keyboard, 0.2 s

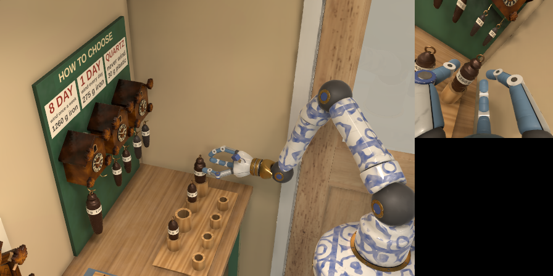R 19 1005 1285, -91 11 41, 39 -16 91, 39, tips 0 -56 146, 11 7 147, -11 7 146. Base. Camera 1161, 0 58 81, 100 0 0

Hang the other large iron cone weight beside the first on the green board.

> a13 f2 w4 i1 q1 x10 thumb 0 3 0 index -2 -2 0 middle 2 -1 0
